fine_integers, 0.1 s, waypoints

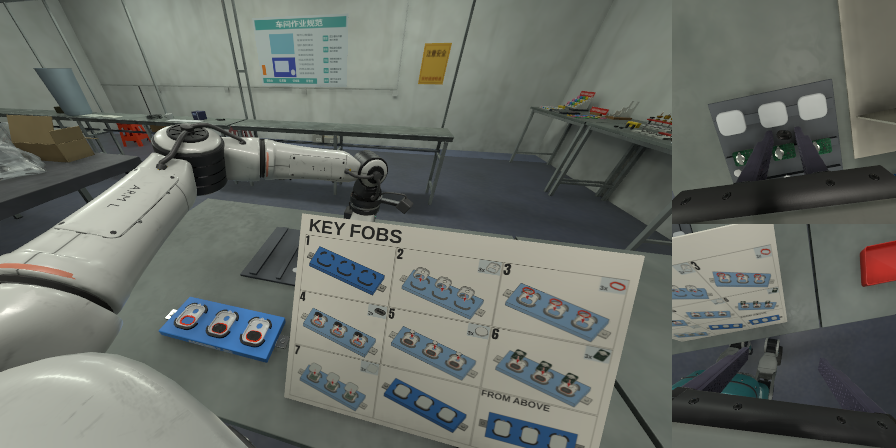R 300 -200 1072, 0 0 -100, 0 -100 0, 128. L 547 221 841, 0 0 -100, -96 -27 0, 40. Base. Camera 145 47 1263, 70 44 -57, 53 -85 0
30037,-20007,107221,-31409,2,2,12800,54668,22065,84139,25030,-18954,-72,3959,0,0,0

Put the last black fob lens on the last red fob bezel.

30001,-19978,107214,-31408,2,1,12800,54673,22054,84183,25067,-18924,-34,2559,39,0,0
